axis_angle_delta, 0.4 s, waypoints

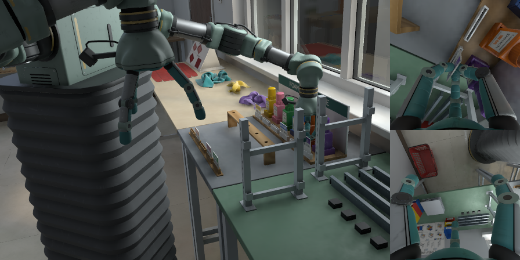R 437 -285 400, 0 0 -100, 0 100 0, 142, tips 0 -82 147, 71 41 147, -71 41 147. L 566 435 70, -1 -3 -100, -14 99 -3, 0, tips 0 8 145, 9 -5 146, -6 -2 145. Base. Camera 792 -807 620, -43 82 -37, 90 43 -9

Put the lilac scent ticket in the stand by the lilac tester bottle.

right position: 0.0 0.0 0.0
left position: 0.1 0.1 -1.5; rotation: 0.37 -0.92 0.10 0.1; gripper: 0.0; thumb: 0.0 -0.8 -0.5; index: -1.4 0.8 -0.9; middle: 1.1 0.5 -0.7
base: 0.0 0.0 0.0
